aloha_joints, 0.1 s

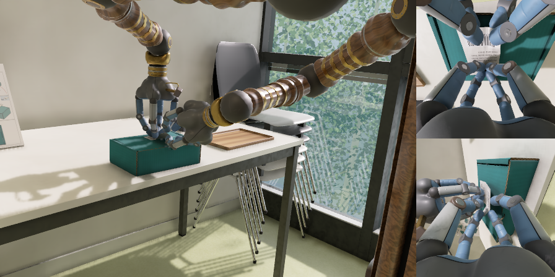R joints 35 66 -115 127 -8 -100 -36, 662 -49 850, 90 -7 -43, -25 73 -64, 20, tips 0 -20 179, 28 -1 182, 0 20 179, -19 -1 179. L joints 9 93 -109 73 98 -73 12, 756 -58 833, 0 0 -100, -65 76 0, 6, tips 0 13 179, 14 0 179, 0 -12 178, -12 0 178. Torso joints 248. Base. Camera -200 715 1128, 66 -71 -24, -72 -69 6
[0.161, 1.621, -1.900, 1.272, 1.718, -1.268, 0.218, 0.03, 0.000, 0.013, 0.179, 0.014, 0.000, 0.179, 0.000, -0.012, 0.178, -0.012, 0.000, 0.178, 0.614, 1.145, -2.009, 2.210, -0.133, -1.738, -0.632, 0.10, 0.000, -0.020, 0.179, 0.028, -0.001, 0.182, 0.000, 0.020, 0.179, -0.019, -0.001, 0.179, 0.248, 0.000, 0.000, 0.000]

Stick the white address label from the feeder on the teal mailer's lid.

[0.158, 1.609, -1.908, 1.259, 1.712, -1.261, 0.211, 0.06, 0.000, 0.015, 0.180, 0.015, -0.001, 0.179, -0.001, -0.016, 0.180, -0.017, -0.002, 0.180, 0.599, 1.127, -2.023, 2.280, -0.147, -1.831, -0.635, 0.10, 0.000, -0.019, 0.179, 0.021, -0.002, 0.179, 0.000, 0.021, 0.178, -0.019, 0.000, 0.179, 0.247, 0.000, 0.000, 0.000]
